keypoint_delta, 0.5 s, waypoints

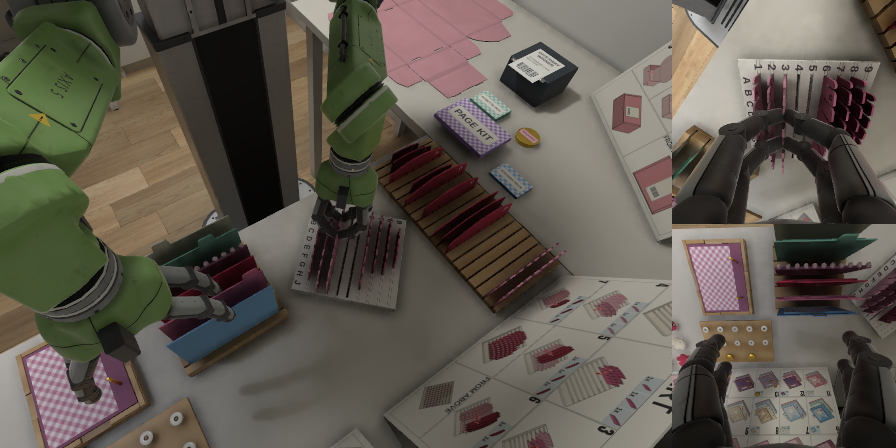R -177 425 110, 0 100 0, 83 0 56, 126, tips 18 -74 147, 18 74 147, -18 74 147, -18 -74 147. L 29 584 350, -5 99 -9, 98 3 -20, 0, tips 19 5 145, 18 -6 146, -18 -6 145, -18 5 145. Base. Camera 654, 3 86 51, 100 -4 0

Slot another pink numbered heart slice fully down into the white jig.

R500500500 L500502500t500501500i500499500m500499500r500501500
